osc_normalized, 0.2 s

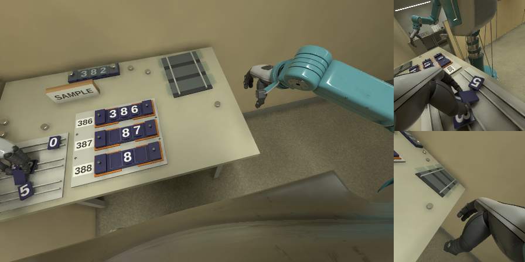R 456 -289 98, 0 0 -100, 100 0 0, 66, tips 15 6 125, 21 87 125, 4 87 125. L 410 451 36, -36 7 -93, 20 98 0, 17, tips 16 -24 124, 15 -67 125, 7 -44 72. Base. Camera 134 -17 556, 46 -12 -88, -25 -97 0

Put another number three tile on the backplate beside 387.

[0.000, 0.000, 0.000, 0.000, 0.000, 0.000, -0.38, 0.000, 0.000, 0.000, 0.000, 0.000, 0.000, 0.000, 0.000, 0.000, 0.019, -0.005, 0.017, 0.000, 0.000, 0.000, 0.96, 0.002, -0.019, -0.001, 0.006, 0.016, 0.002, 0.000, -0.001, -0.010, 0.000, 0.000, 0.000]
